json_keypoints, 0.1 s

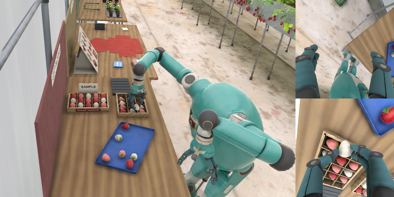R 385 -318 80, 0 0 -100, 94 33 0, 26, tips 0 -22 146, 12 21 147, -12 21 147. L 376 412 225, 0 0 -100, 59 -81 0, 126, tips 0 75 145, 12 -74 147, -12 -74 147. Camera 905 1157 1027, -32 -81 -50, -94 32 8
{"right": {"points": [384.5, -318.1, 200.2, 362.7, -325.5, 80.2, 406.4, -310.3, 80.3], "thumb": [0.0, -22.1, 145.9], "index": [11.5, 21.2, 146.6], "middle": [-11.5, 21.2, 147.2]}, "left": {"points": [376.4, 412.6, 345.4, 419.8, 353.2, 225.7, 333.1, 470.8, 225.2], "thumb": [0.0, 75.1, 145.4], "index": [11.5, -74.0, 146.6], "middle": [-11.5, -74.0, 146.6]}}

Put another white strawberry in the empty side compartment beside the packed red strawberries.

{"right": {"points": [360.9, -372.3, 201.2, 347.4, -382.1, 81.3, 372.9, -363.5, 81.1], "thumb": [0.0, -19.2, 145.2], "index": [11.5, 19.1, 146.8], "middle": [-11.5, 17.8, 146.4]}, "left": {"points": [376.4, 412.5, 345.7, 419.5, 353.3, 225.8, 333.1, 471.1, 225.6]}}
